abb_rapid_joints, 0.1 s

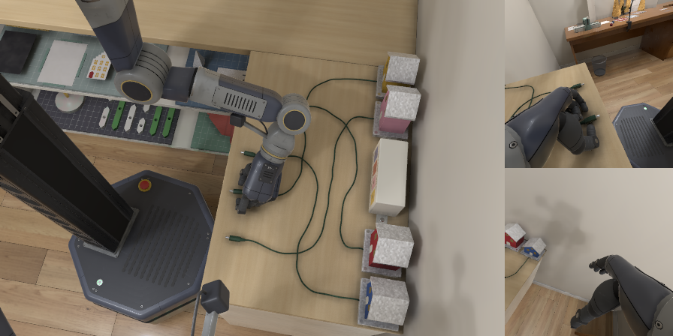R joints 43 50 -41 100 32 -98 14, 541 -271 332, 0 0 -100, 100 0 0, 96, tips 15 -12 123, 21 106 124, 4 106 125, -13 107 122, -28 104 102. L joints -19 15 29 63 32 -96 -78, 355 83 1, -43 -10 -90, -22 98 0, 16, tips 16 -25 106, 17 -69 108, 6 -44 74, -10 -40 66, -21 -39 60. Torso joints 728. Base. Camera 521 -224 971, -15 36 -92, 94 33 -3
T_ROB_R: MoveAbsJ [42.7,50.1,-41.0,100.4,32.0,-97.7,14.5], vmax, fine, tool0;
T_ROB_R: g_MoveTo 96.0;
T_ROB_R: Set_thumb [14.9,-12.0,123.1];
T_ROB_R: Set_index [21.1,105.6,124.2];
T_ROB_R: Set_middle [3.9,106.3,125.3];
T_ROB_R: Set_ring [-12.6,106.7,121.6];
T_ROB_R: Set_little [-28.2,104.4,102.2];
T_ROB_L: MoveAbsJ [-19.3,15.2,28.7,62.6,32.4,-95.9,-78.3], vmax, fine, tool0;
T_ROB_L: g_MoveTo 15.9;
T_ROB_L: Set_thumb [16.5,-25.2,106.3];
T_ROB_L: Set_index [17.1,-68.8,107.8];
T_ROB_L: Set_middle [6.1,-43.6,73.8];
T_ROB_L: Set_ring [-10.0,-40.0,66.3];
T_ROB_L: Set_little [-21.0,-38.7,59.8];
Set_torso [728.1];
Set_base [0.0,0.0,0.0];

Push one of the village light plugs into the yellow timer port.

T_ROB_L: MoveAbsJ [-19.0,15.3,28.6,61.6,32.2,-95.2,-79.0], vmax, fine, tool0;
T_ROB_L: g_MoveTo 16.0;
T_ROB_L: Set_index [16.9,-69.0,107.2];
T_ROB_L: Set_middle [6.1,-43.6,73.7];
T_ROB_L: Set_ring [-10.1,-40.2,66.5];
T_ROB_L: Set_little [-20.6,-38.6,59.7];
Set_base [0.1,0.1,0.0];
